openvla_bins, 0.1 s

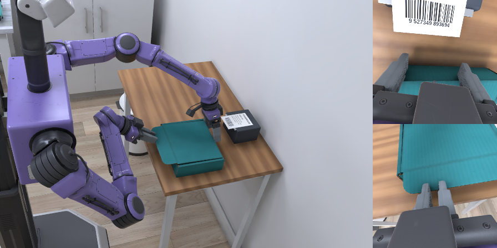R -131 50 1524, 71 32 63, 30 67 -67, 16. L 108 33 1621, 13 81 57, 29 52 -81, 90. Base. Camera 1151, 13 -73 -67

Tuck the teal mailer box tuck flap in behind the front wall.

128 129 129 128 127 128 44 128 128 128 128 128 128 245 128 128 128
